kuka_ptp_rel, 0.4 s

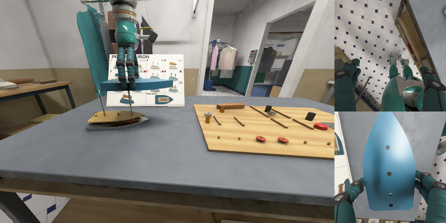R joints 118 -17 106 100 86 96 -12, 477 -291 166, -1 0 -100, -67 74 0, 100, tips 0 -60 146, 12 57 147, -12 57 147. L joints 101 64 -45 119 -63 111 -4, 338 155 307, 0 0 -100, 0 -100 0, 126, tips 0 75 145, 12 -74 147, -12 -74 147. Torso joints 467. Base. Head -52 23. Camera 165 -73 213, 57 -72 -39, -78 -62 0

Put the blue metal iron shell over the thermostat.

R: PTP_REL {A1 -1.80, A2 3.30, A3 -0.27, A4 -18.67, A5 2.18, A6 -0.05, A7 14.35}
R: GRIP(84.6)
